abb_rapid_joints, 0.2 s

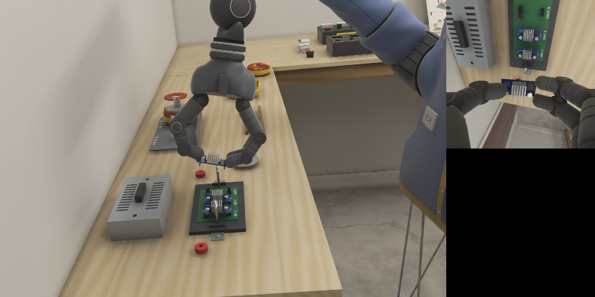R joints 136 14 -107 108 -61 25 20, 675 141 132, 23 18 -96, -96 19 -20, 39, tips 0 -31 158, 15 30 161, -15 29 161. Torso joints 445. Camera 746 914 494, -10 -91 -40, -98 15 -9
MoveAbsJ [135.8,14.0,-106.6,108.4,-60.5,25.3,20.5], vmax, fine, tool0;
g_MoveTo 38.6;
Set_thumb [0.0,-31.4,158.5];
Set_index [15.2,30.0,160.9];
Set_middle [-15.2,29.3,161.2];
Set_torso [444.8];

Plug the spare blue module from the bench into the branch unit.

MoveAbsJ [136.3,15.0,-110.3,106.9,-64.9,34.6,14.1], vmax, fine, tool0;
g_MoveTo 23.8;
Set_thumb [0.0,-12.4,149.3];
Set_index [15.2,10.0,151.0];
Set_middle [-15.2,10.3,152.3];
Set_torso [443.8];
